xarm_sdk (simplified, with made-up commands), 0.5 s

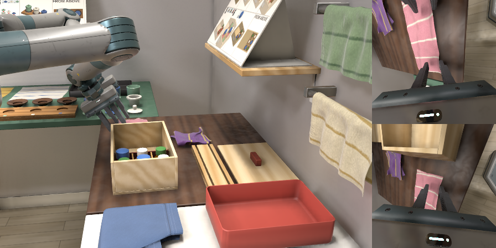R 493 147 28, 50 0 -87, -87 0 -50, 36. L 493 307 28, 50 -1 -87, -87 1 -50, 36. Base. Camera 476 -1122 532, 18 92 -35, 98 -19 0
right.set_servo_cartesian([492.6, 147.0, 27.8, -150.2, 0.0, -90.2])
right.set_gripper_position(237)
left.set_servo_cartesian([493.4, 307.0, 27.5, -150.3, -0.1, -90.5])
left.set_gripper_position(237)
base.move(0.0, 0.0, 0.0)

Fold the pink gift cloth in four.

right.set_servo_cartesian([471.7, 146.9, 39.8, -158.2, -0.1, -90.2])
left.set_servo_cartesian([472.6, 307.3, 39.5, -158.3, -0.1, -90.5])
